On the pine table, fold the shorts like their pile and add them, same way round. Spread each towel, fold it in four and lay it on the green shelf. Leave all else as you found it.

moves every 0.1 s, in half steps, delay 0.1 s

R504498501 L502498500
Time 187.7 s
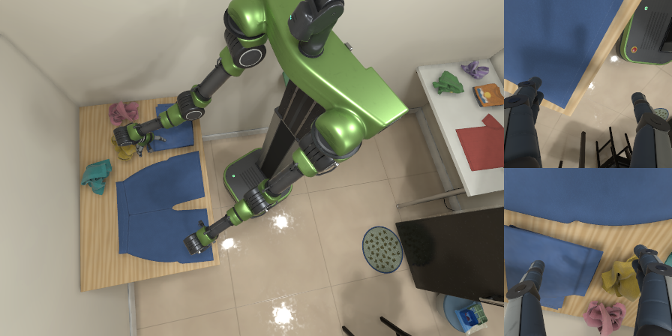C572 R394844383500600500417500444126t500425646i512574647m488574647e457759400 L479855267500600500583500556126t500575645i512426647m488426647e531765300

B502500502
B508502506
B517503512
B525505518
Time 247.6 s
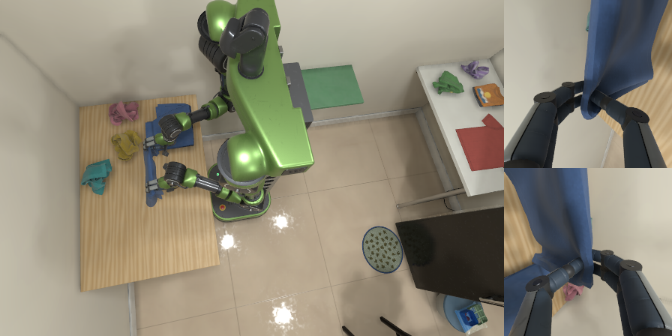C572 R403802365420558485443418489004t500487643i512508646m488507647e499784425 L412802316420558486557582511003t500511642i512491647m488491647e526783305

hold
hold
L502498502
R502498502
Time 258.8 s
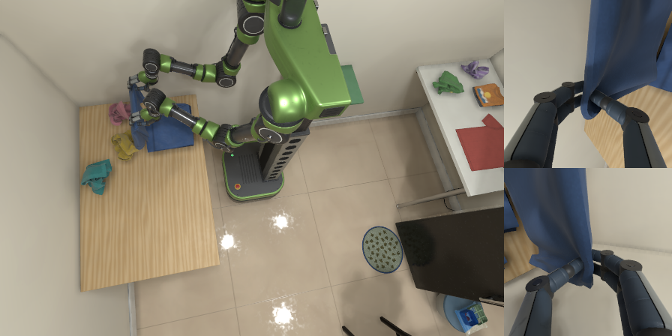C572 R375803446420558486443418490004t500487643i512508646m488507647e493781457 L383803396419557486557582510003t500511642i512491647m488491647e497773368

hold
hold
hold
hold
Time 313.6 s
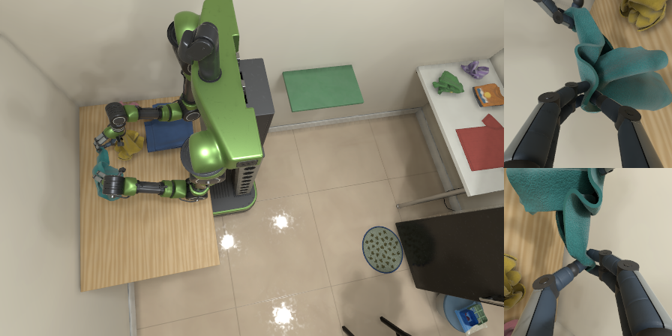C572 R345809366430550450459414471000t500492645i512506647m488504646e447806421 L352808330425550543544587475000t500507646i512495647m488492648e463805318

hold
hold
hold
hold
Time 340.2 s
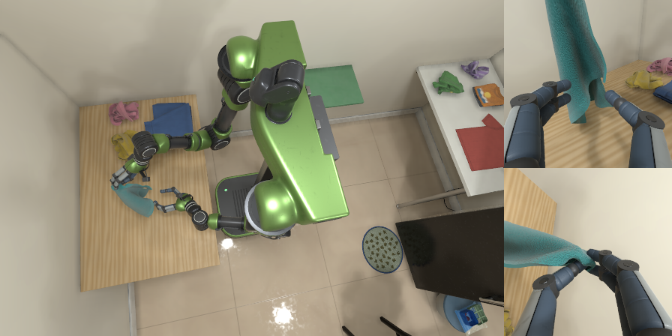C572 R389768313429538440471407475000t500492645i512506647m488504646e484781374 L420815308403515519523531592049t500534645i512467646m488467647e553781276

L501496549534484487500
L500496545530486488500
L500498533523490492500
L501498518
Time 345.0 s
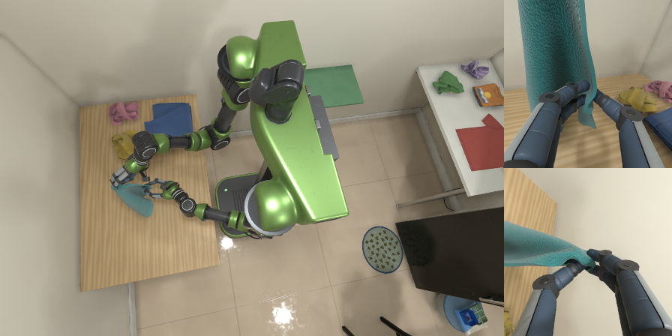C572 R388768313429538440471407475000t500492645i512506647m488504646e485781374 L404816320403520513514505599000t500510647i512494648m488494648e537784275

Lt500466477i500525485m500529483
hold
hold
hold
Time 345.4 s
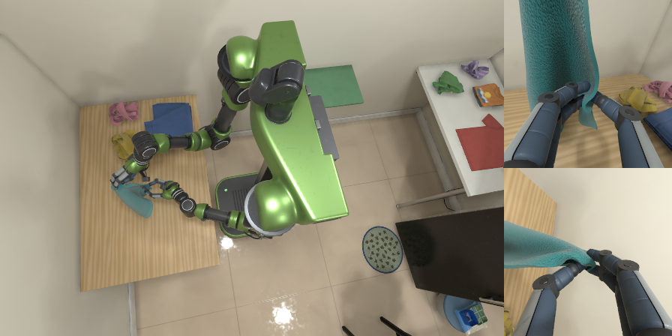C572 R388768313429538440471407475000t500492645i512506647m488504646e485781374 L404816320403520513514505599000t500507646i512495647m488495648e537784275

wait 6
R500498502 L504494489488504502500
R498498502 L504488477478508502500
R496498503 L501482465466512504500
R494498503 L500478459462514503500
R491498506 L498476456458516504500
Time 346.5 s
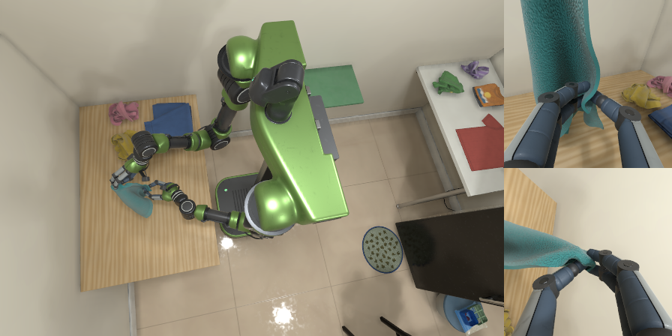C572 R388768313429538440471407475000t500492645i512506647m488504646e484781374 L404815317403520514517514598000t500507646i512495647m488495648e538784275

R489498506 L495474452456516504500
R487498505 L490470449454516505500
R485498505 L487466445452516503500
R483498505 L487462441450516504500
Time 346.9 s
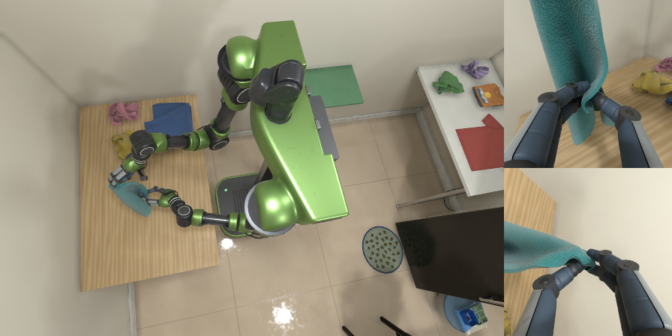C572 R386768313429538440471407475000t500492645i512506647m488504646e483781374 L403811310404521518525537590000t500507646i512495647m488495648e538784277

R481500506 L484458440450516504500
R478500504500502502500 L482452436452516505500
R476500505 L477444435454516505500
R472502503500504500500 L470436430456516504500
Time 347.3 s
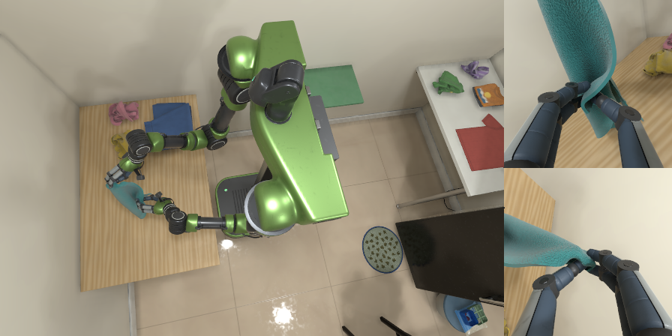C572 R383768314429538440471407475000t500492645i512506647m488504646e481780373 L401805302405524520531557576000t500507646i512495647m488495648e534784278

R468502504500504500500 L464430430456516502500
R464504503500504500500 L457426427456516504500
R462506503500504500500 L453424427456514504500
R460506504500504500500 L450428430456514504500
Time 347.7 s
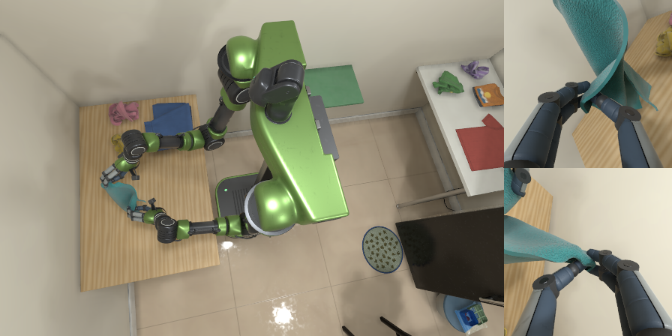C572 R378768315428538442471407476000t500492645i512506647m488504646e478779373 L396796291407527523536574557000t500507646i512495647m488495648e524785277

R460506504500504500500 L447430435456514504500
R458506502500504502500 L444436440458514504500
R458506502500504502500 L443444446460514504500
R456508502500504502500 L440452451462514503500
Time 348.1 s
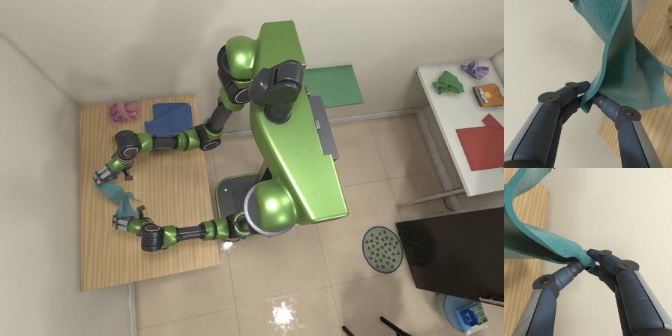C572 R370770315427538443470407476000t500492645i512506647m488504646e474778372 L386783279408531524537587531000t500507646i512495647m488495647e510783274

R456506502500504500500 L436458455462512503500
R456508502500504500500 L433464460464512503500
R454506503498504500500 L432468464466512502500
R456508502500504500500 L431472468470512502500
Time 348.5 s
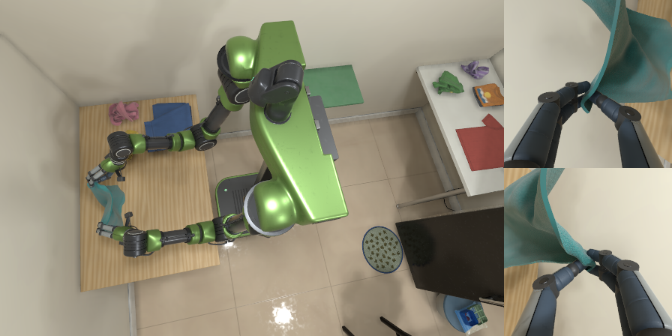C572 R364771315426538445470407477000t500492645i512506647m488504646e469776370 L377777272409534524537592512000t500507646i512495647m488495647e496779271

R458506502500504500500 L435474472472510503500
R472504501 L455482480480506502500
R486502501 L478488490
hold
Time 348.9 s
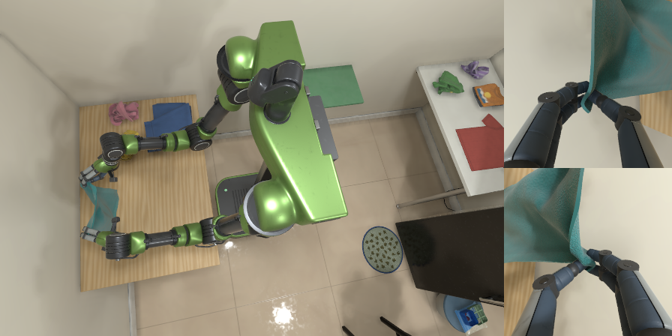C572 R356772315425538446469407478000t500492645i512506647m488504646e465773370 L366773266410537524536593494000t500507646i512495647m488495647e485774269

hold
hold
hold
hold
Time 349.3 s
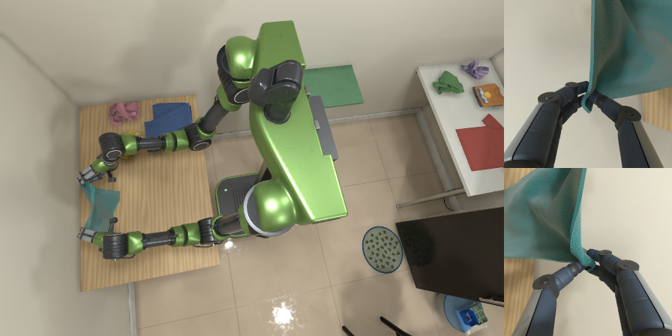C572 R355773315424538447469407478000t500492645i512506647m488504646e465773369 L364772265410537524536593491000t500507646i512495647m488495647e484773269

hold
hold
hold
hold
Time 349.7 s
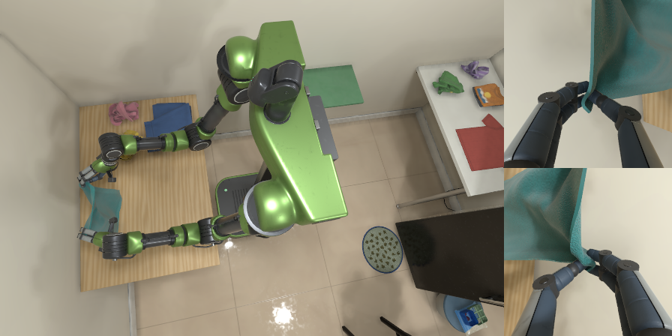C572 R355773315424538447469407478000t500492645i512506647m488504646e464773369 L364773265410537523536593491000t500507646i512495647m488495647e484773269

hold
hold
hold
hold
